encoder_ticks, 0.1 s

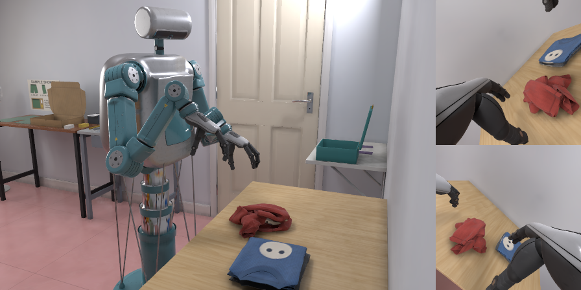R joints 19 26 -2 142 26 -114 24, 394 -262 270, 0 0 -100, 100 0 0, 96, tips 15 -12 123, 21 106 124, 4 106 125. L joints 24 -1 -55 111 -22 -89 46, 426 -39 173, 21 -2 -98, -97 10 -21, 78, tips 15 -2 125, 21 -94 126, 4 -96 125. Torso joints 360. Base. Camera 901 -1299 580, -40 88 -24, 91 42 0
2269,2348,2022,3664,2339,751,2321,96,15,-12,123,21,106,124,4,106,125,2317,2037,1421,3310,1795,1033,2567,78,15,-2,125,21,-94,126,4,-96,125,360,0,0,2048

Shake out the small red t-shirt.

2269,2348,2022,3664,2339,751,2321,96,15,-12,123,21,106,124,4,106,125,2333,2031,1378,3225,1775,1110,2627,75,15,-4,125,21,-93,126,4,-94,125,360,0,0,2048
